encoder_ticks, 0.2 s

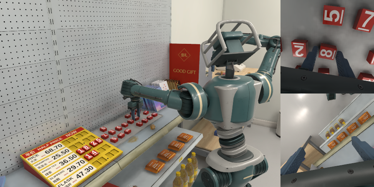R joints -17 136 49 105 139 -97 46, 347 -231 1262, 0 0 -100, 0 100 0, 110. L joints 103 46 -118 80 -78 72 56, 537 311 948, 1 0 -100, 44 -90 1, 43. Torso joints 424. Base. Camera -777 798 1561, 89 -35 -30, -38 -92 -4
1857,3597,2606,3247,3628,948,2567,110,3214,2569,703,2957,1162,2870,2687,43,424,0,0,2048

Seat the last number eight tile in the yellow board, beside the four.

1857,3597,2606,3247,3628,948,2567,110,3214,2569,703,2957,1162,2870,2687,25,424,0,0,2048
